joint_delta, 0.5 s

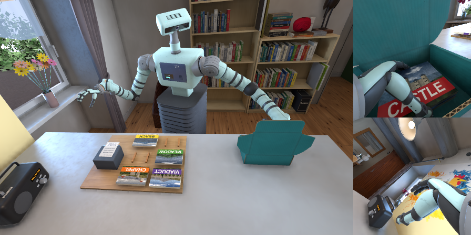R joints 15 26 21 125 41 -54 18, 540 -366 1036, 80 0 -60, 60 0 80, 66, tips 13 0 105, 18 78 105, 3 79 105. L joints -20 52 30 71 128 -68 -9, 289 608 769, 19 -54 -82, -94 -33 1, 81, tips 14 17 100, 18 -96 99, 3 -96 102. Torso joints 226. Base. Camera 1065 527 1494, -72 -40 -57, -44 90 -8

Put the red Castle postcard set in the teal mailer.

R500500500500500500500501t500500500i500500500m500500500 L476513514532505504524500t500502499i500496498m500497499 B500500500
